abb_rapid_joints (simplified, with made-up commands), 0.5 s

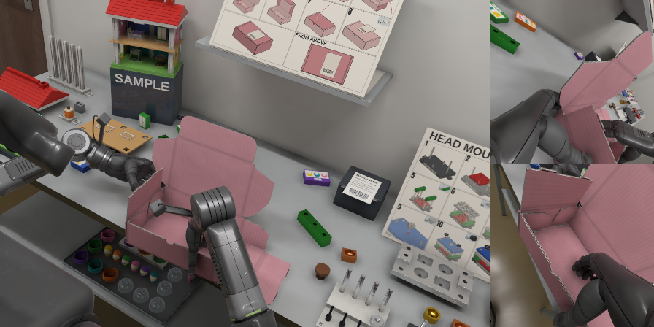R joints 56 21 -42 110 45 -98 25, 485 -52 24, -16 -3 -99, 83 53 -15, 82, tips 16 -4 124, 20 96 125, 4 90 124, -12 89 122, -27 89 109. L joints 50 39 -34 88 103 -56 42, 562 108 81, -28 -93 -23, -93 20 30, 96, tips 17 9 123, 21 -105 124, 4 -106 125, -13 -107 122, -28 -103 103. Torso joints 180. Base. Camera -128 -418 793, 75 33 -58, 48 -87 13
T_ROB_R: MoveAbsJ [56.5,21.0,-42.1,109.5,44.9,-97.7,24.9], v10, fine, tool0;
T_ROB_R: g_MoveTo 81.8;
T_ROB_R: Set_thumb [15.9,-3.6,124.1];
T_ROB_R: Set_index [19.9,96.1,125.3];
T_ROB_R: Set_middle [3.7,90.3,124.2];
T_ROB_R: Set_ring [-12.3,89.0,121.6];
T_ROB_R: Set_little [-27.1,89.1,109.2];
T_ROB_L: MoveAbsJ [49.8,39.5,-33.6,87.9,102.8,-56.0,42.2], v10, fine, tool0;
T_ROB_L: g_MoveTo 96.0;
T_ROB_L: Set_thumb [16.6,9.3,122.8];
T_ROB_L: Set_index [20.7,-105.4,124.3];
T_ROB_L: Set_middle [3.8,-106.4,125.3];
T_ROB_L: Set_ring [-12.6,-106.9,121.7];
T_ROB_L: Set_little [-27.5,-103.2,102.8];
Set_torso [179.6];
Set_base [0.0,0.0,0.0];

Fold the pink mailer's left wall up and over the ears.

T_ROB_R: MoveAbsJ [56.1,20.9,-42.5,108.1,45.7,-97.9,24.1], v20, fine, tool0;
T_ROB_R: g_MoveTo 80.9;
T_ROB_R: Set_thumb [14.3,-2.4,124.4];
T_ROB_R: Set_index [20.6,93.4,125.5];
T_ROB_R: Set_middle [3.7,93.9,125.2];
T_ROB_R: Set_ring [-12.4,88.8,121.6];
T_ROB_R: Set_little [-27.2,91.2,108.7];
T_ROB_L: MoveAbsJ [45.0,39.2,-34.0,94.3,98.5,-47.8,46.1], v60, fine, tool0;
T_ROB_L: Set_thumb [18.4,7.1,123.6];
T_ROB_L: Set_index [21.7,-105.7,124.2];
T_ROB_L: Set_middle [3.9,-105.9,125.2];
T_ROB_L: Set_ring [-12.5,-106.9,121.8];
T_ROB_L: Set_little [-27.8,-104.6,101.9];
